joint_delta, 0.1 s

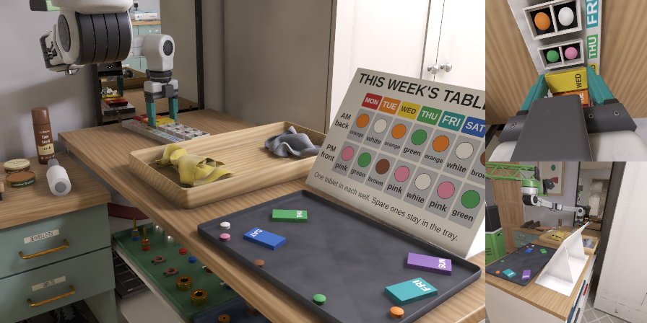R joints -65 78 88 66 -78 -87 106, 841 277 47, 0 0 -100, -95 30 0, 69. Torso joints 445. Base. Camera -364 -707 464, 81 47 -34, 50 -87 0

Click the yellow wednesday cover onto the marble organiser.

R502494502496505505502491 B500500500
